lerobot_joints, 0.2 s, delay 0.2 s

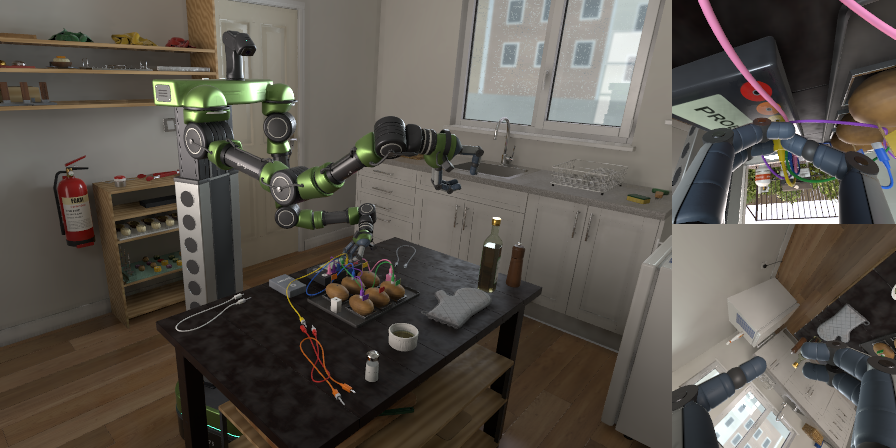R joints 14 70 55 55 -58 154, 899 -251 1302, 51 52 -69, -73 -17 -67, 34, tips 0 -26 129, 12 24 131, -12 25 131. L joints 20 -1 101 61 -98 141, 417 183 813, -31 -54 -78, 75 -64 15, 0, tips 0 6 128, 12 2 127, -12 -14 132. Torso joints 593. Base. Camera 1040 -1378 1549, -38 87 -32, 91 41 2
{"right_j1.pos": 13.6, "right_j2.pos": 70.5, "right_j3.pos": 54.6, "right_j4.pos": 54.8, "right_j5.pos": -58.1, "right_j6.pos": 154.3, "right_grip.pos": 27, "right_thumb_x.pos": 0.0, "right_thumb_y.pos": -25.8, "right_thumb_z.pos": 129.2, "right_index_x.pos": 11.5, "right_index_y.pos": 24.5, "right_index_z.pos": 130.6, "right_middle_x.pos": -11.5, "right_middle_y.pos": 25.1, "right_middle_z.pos": 130.6, "left_j1.pos": 20.3, "left_j2.pos": -1.4, "left_j3.pos": 100.8, "left_j4.pos": 60.6, "left_j5.pos": -97.7, "left_j6.pos": 140.7, "left_grip.pos": 0, "left_thumb_x.pos": 0.0, "left_thumb_y.pos": 5.6, "left_thumb_z.pos": 128.1, "left_index_x.pos": 11.5, "left_index_y.pos": 1.5, "left_index_z.pos": 127.1, "left_middle_x.pos": -11.5, "left_middle_y.pos": -14.1, "left_middle_z.pos": 132.3, "t1.pos": 593.4, "forward.pos": 0.0, "left.pos": 0.0, "turn_left.pos": 0.0}

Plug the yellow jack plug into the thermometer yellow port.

{"right_j1.pos": 13.5, "right_j2.pos": 70.7, "right_j3.pos": 54.1, "right_j4.pos": 54.8, "right_j5.pos": -58.0, "right_j6.pos": 154.1, "right_grip.pos": 27, "right_thumb_x.pos": 0.0, "right_thumb_y.pos": -26.0, "right_thumb_z.pos": 129.2, "right_index_x.pos": 11.5, "right_index_y.pos": 24.0, "right_index_z.pos": 130.3, "right_middle_x.pos": -11.5, "right_middle_y.pos": 25.5, "right_middle_z.pos": 130.9, "left_j1.pos": 20.3, "left_j2.pos": -1.3, "left_j3.pos": 98.0, "left_j4.pos": 60.1, "left_j5.pos": -96.5, "left_j6.pos": 138.4, "left_grip.pos": 0, "left_thumb_x.pos": 0.0, "left_thumb_y.pos": -13.6, "left_thumb_z.pos": 111.8, "left_index_x.pos": 11.5, "left_index_y.pos": 10.0, "left_index_z.pos": 120.1, "left_middle_x.pos": -11.5, "left_middle_y.pos": 8.9, "left_middle_z.pos": 118.3, "t1.pos": 593.2, "forward.pos": 0.1, "left.pos": 0.1, "turn_left.pos": 0.0}
